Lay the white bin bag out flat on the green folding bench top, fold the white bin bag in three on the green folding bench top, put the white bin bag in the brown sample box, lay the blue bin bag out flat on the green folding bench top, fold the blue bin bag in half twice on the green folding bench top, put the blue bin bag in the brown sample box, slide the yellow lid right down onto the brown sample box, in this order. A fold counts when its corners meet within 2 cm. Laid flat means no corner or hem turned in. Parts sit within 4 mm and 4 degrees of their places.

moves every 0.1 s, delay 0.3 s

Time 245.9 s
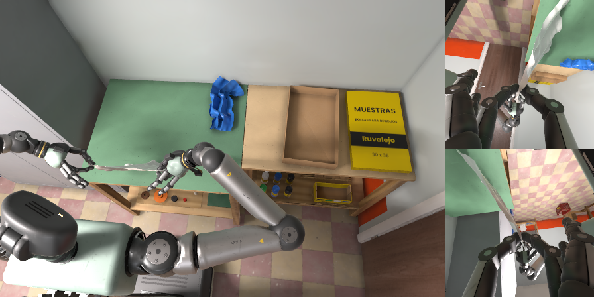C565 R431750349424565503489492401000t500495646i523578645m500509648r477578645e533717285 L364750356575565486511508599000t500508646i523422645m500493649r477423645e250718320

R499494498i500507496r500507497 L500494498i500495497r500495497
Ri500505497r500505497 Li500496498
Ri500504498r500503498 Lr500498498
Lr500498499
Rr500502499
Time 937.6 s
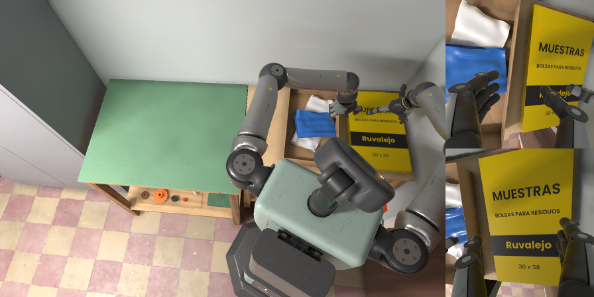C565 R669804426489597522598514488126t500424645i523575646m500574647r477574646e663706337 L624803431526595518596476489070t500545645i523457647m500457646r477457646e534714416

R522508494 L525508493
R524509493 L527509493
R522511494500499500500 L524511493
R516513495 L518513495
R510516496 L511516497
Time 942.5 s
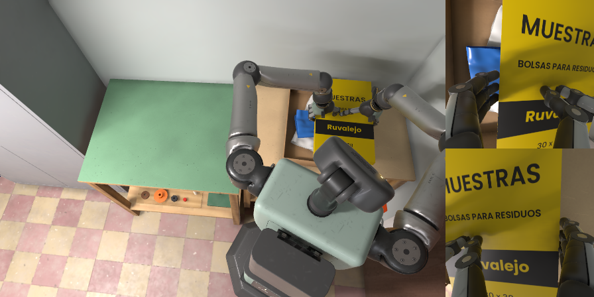C565 R639805426490597523598514485126t500424645i523574646m500574647r477574646e658702340 L601805432526595517596476485070t500545645i523458647m500457646r477456647e512714421

R463502502 L470500503m500504500
R467503502 L474501502r500510499
R469503502 L476502502
R472504502r500492503 L479503501
R477505501 L483505500r500510499
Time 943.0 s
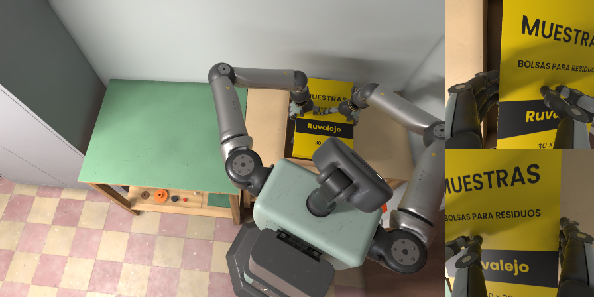C565 R618805427491597523597514482126t500424645i523574647m500574647r477574647e650703346 L579805434527595516596476483070t500545645i523457647m500457647r477456647e490714419

R482507500 L489506500m500503499
R489506500 L495505499
R493505499 L500503498
hold
hold
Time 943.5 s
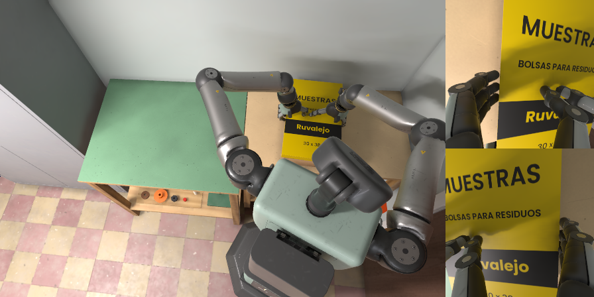C565 R606808428491597522597514482126t500424645i523574647m500574647r477574647e643706350 L567809436527595516596476483070t500545645i523457647m500458647r477457647e479716417

Rm500496501
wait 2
R497500499i500499501 L504499498
R497500499501499500500 L504500498501500498500m500502500
R497501499501499499500 L503502498501500497500
R496501499501500498500r500491503 L503503498501499497500
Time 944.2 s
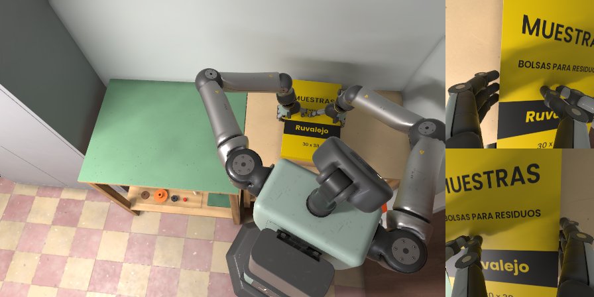C565 R605809428490597523597514482126t500424645i523574647m500574646r477574647e643707350 L567810435526595516596476483070t500545645i523457647m500458646r477457646e478717416

R496502499501500498500i500498500 L503503497501499497500
R497502499501499499500 L504503497
R497502498 L504502498
R497503498 L504502498500500498500
R497503499 L503501498
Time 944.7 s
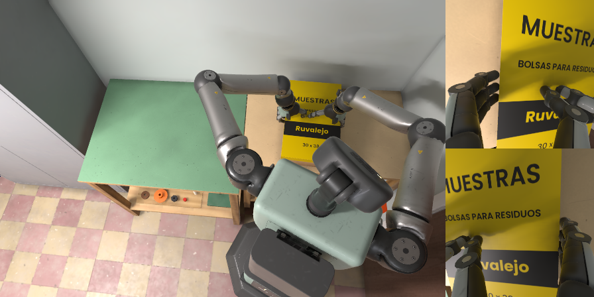C565 R605811429493597523598511483126t500424645i523574647m500574646r477574647e642707351 L567812435529594517595474483070t500545645i523457647m500457646r477457646e477718416

R497502500 L503501498r500511500
R498501500m500497502r500492502 L504500499
R499500500 L506499500
R500500500 L507498500
R500500501 L507497500
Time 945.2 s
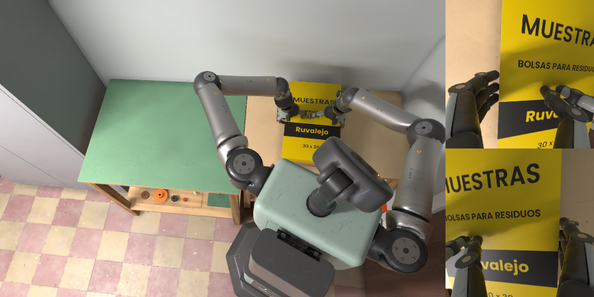C565 R606812429494597524598510484126t500424645i523574647m500573646r477574647e641708351 L567814435530594517595472483070t500545645i523457647m500457646r477457646e477720416

R500499501 L507497501
R499499501r500493503 L506498501
R499501500m500496501 L505499500m500502501
R498503499500500502500 L505499499500499500500
R498503500i500499501 L505499499500499501500
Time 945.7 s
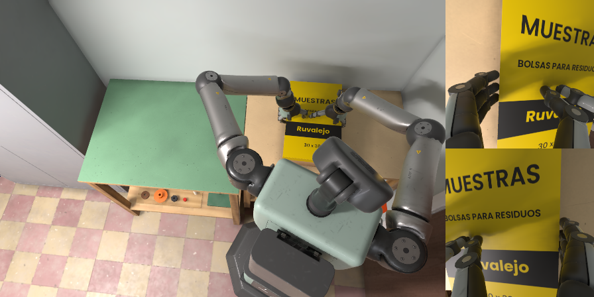C565 R607813430494597524598510484126t500424645i523574647m500574647r477574646e641708351 L569814436530594517595473483070t500545645i523457647m500457646r477457647e478720417

R499503500500500502500r500492503 L505500499500500501500m500502500r500511499
R498503500500500503500 L505500499500500501500
R497503499 L504500499
R497504499500500502500i500499500 L503501499500500500500
R496504498 L503502498m500502499e506498502
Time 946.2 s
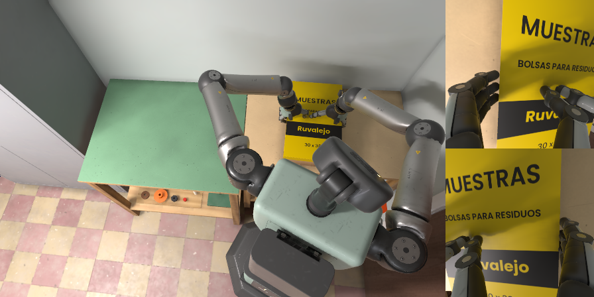C565 R608814430493597524598511484126t500424645i523574647m500574647r477574646e642710351 L570815437529594517595474484070t500545645i523457647m500457647r477457647e481720417

R496503498 L503501498e505498503
R497502499500500501500 L503499498
L503499498
hold
R496499498 L503498499500500500500
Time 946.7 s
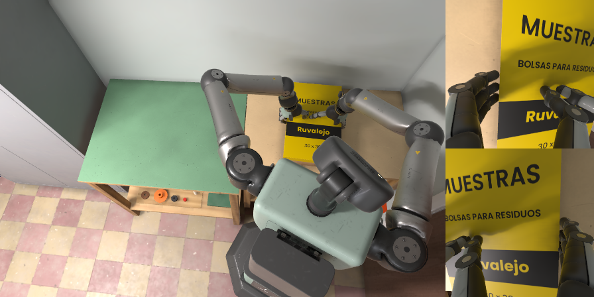C565 R608817430491597523598513483126t500424645i523574647m500574647r477574646e642711351 L570817437527595517596476483070t500545645i523457647m500457647r477457647e483719418

hold
L504497498
Rm500497501
R497499499 L503497498
R496502499 L503500498
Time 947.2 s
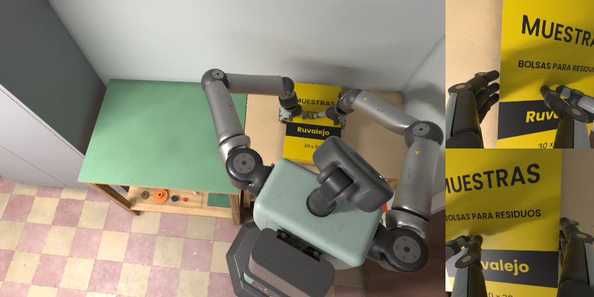C565 R608817430490597523598514483126t500424645i523574647m500574647r477574646e642712351 L570818437526595516596476483070t500545645i523457647m500457646r477457647e483720418

R496505498 L502504498
R496507498 L502506498
R496507498 L502505498
R496504498 L503502497
L503500497m500501501r500510499
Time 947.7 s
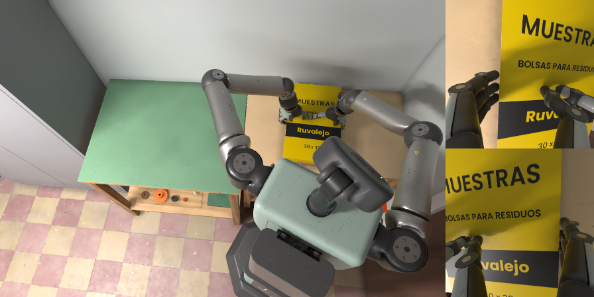C565 R608819430490597523598514483126t500424645i523574647m500574646r477574646e642713351 L570819437526595516596477483070t500545645i523457647m500457646r477457647e483720418

hold
hold
Rr500491504 L502500498
R497500499 L502499498r500509500
R499500498 L500499498
R501500498m500496501 L498499499
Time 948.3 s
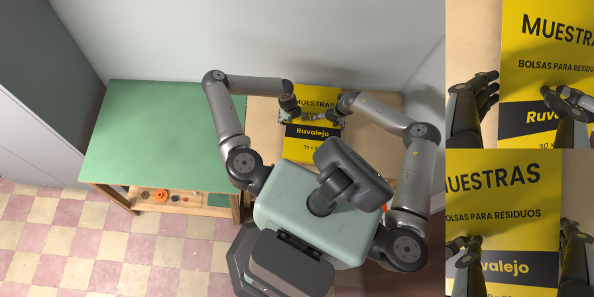C565 R608821430491597523598513483126t500424645i523574646m500574646r477574646e641714352 L569821437526595517596477483070t500545645i523457647m500457647r477458646e484721418

R503499498m500497501 L496498499m500500499
R505498497i500501500r500493502 L495498499m500499499r500506500
R505496497m500501500r500495501 L495496499r500503501
R505493497m500503499r500498500 L495493499m500499500r500501501
R504491498r500503498 L496490500r500495500
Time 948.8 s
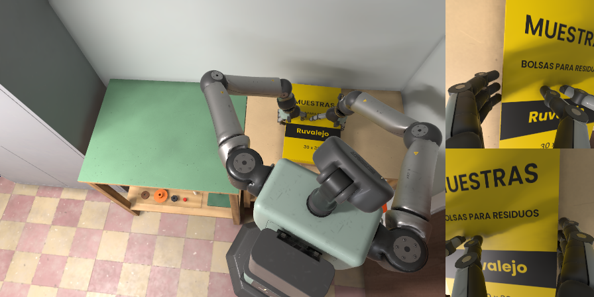C565 R609821430490597523598514483126t500424645i523573647m500571647r477571648e642714351 L568821437526595517596476483069t500545645i523457647m500458647r477462646e482721418

R503491498i500499500r500507498 L497490499r500493500
R502492498r500507498 L499492499
R501493498 L500493499r500496500
R501496499 L500496499
hold
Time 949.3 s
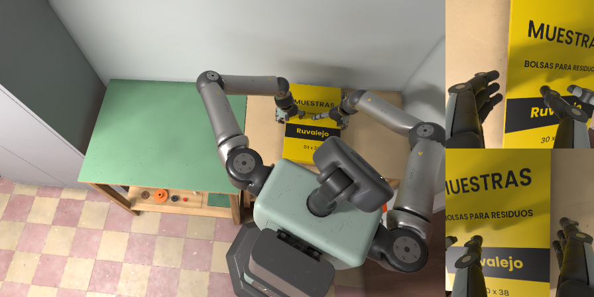C565 R611817429490597523598514483126t500424645i523574647m500573647r477569648e645712350 L566817437527595517596476483070t500545645i523457647m500457646r477461647e479720417

L500499499
R500499498
hold
R500496498 L500496499
R500493498 L500493499
R500488499 L501488498
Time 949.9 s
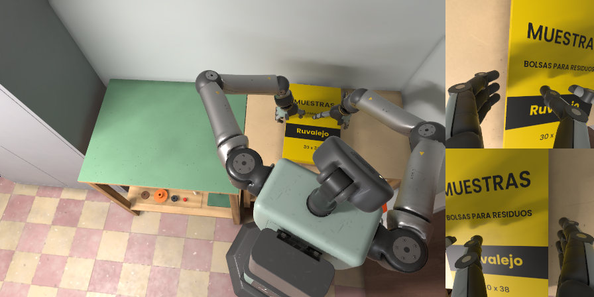C565 R612816429490597523598514483126t500424645i523574647m500574647r477574647e645711350 L565816437527595517596476483070t500545645i523457647m500457646r477457647e478719416

R500482499 L501482498
R500473498 L501474498
R499467498 L501467498
R498467498 L502466498
R498469498 L502469498
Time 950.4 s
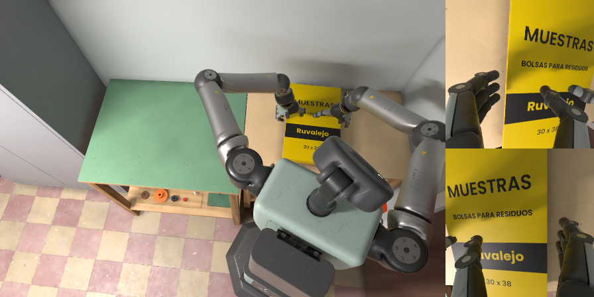C565 R612811430490597523598514483126t500424645i523574647m500574647r477574647e645707349 L566811437527595517596476484070t500545645i523457647m500457646r477457647e477717416

R499477499 L502477498e503488500
R499484499 L501484499
R499492499 L501492499
hold
L500499499
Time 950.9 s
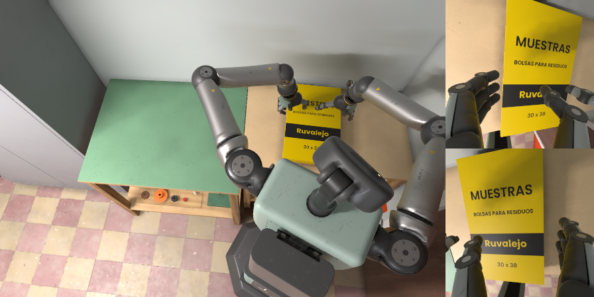C565 R611796429490597523598514483126t500424645i523574647m500574647r477574647e646698347 L566796437527595517596475484070t500545645i523457647m500457646r477457647e476710415

hold
hold
hold
hold
hold
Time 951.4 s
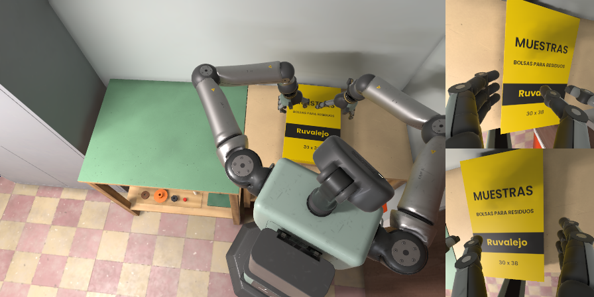C565 R611793430490597523598514483126t500424645i523574647m500574647r477574647e646696347 L566793437527595517596476484070t500545645i523457647m500457646r477457647e476709415

hold
hold
hold
hold
hold
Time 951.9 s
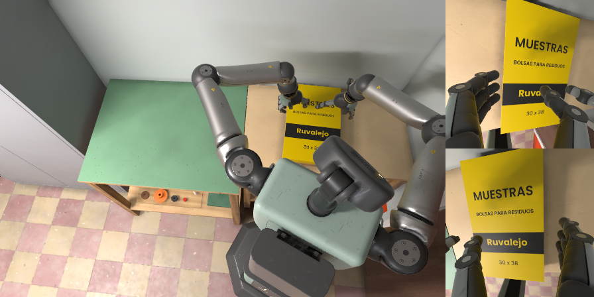C565 R611793430490597523598514483126t500424645i523574647m500574647r477574647e646696347 L566793437527595517596476484070t500545645i523457647m500457646r477457647e476709415

done
